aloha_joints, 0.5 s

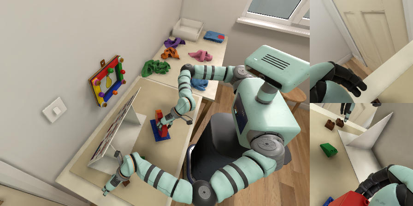R joints 93 29 -70 105 78 -98 104, 500 74 127, 0 1 -100, 93 37 1, 26, tips 12 20 104, 18 58 105, 4 59 105. L joints 78 55 -67 62 67 -78 130, 726 381 62, 31 -14 -94, -41 -91 0, 41, tips 13 -12 104, 18 -66 105, 3 -66 105. Torso joints 165. Base. Camera 539 528 868, 4 -65 -76, -99 -14 6
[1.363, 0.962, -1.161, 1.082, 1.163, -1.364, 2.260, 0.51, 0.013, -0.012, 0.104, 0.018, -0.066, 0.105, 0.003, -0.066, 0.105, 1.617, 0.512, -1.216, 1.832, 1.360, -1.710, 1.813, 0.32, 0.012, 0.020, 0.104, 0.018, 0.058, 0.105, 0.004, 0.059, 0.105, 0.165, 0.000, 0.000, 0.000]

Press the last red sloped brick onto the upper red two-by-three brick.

[1.366, 0.957, -1.161, 1.071, 1.164, -1.360, 2.253, 0.51, 0.012, -0.012, 0.104, 0.018, -0.066, 0.105, 0.003, -0.066, 0.105, 1.597, 0.504, -1.227, 1.822, 1.330, -1.693, 1.806, 0.13, 0.015, 0.049, 0.093, 0.017, 0.040, 0.099, 0.004, 0.049, 0.102, 0.165, 0.000, 0.000, 0.000]
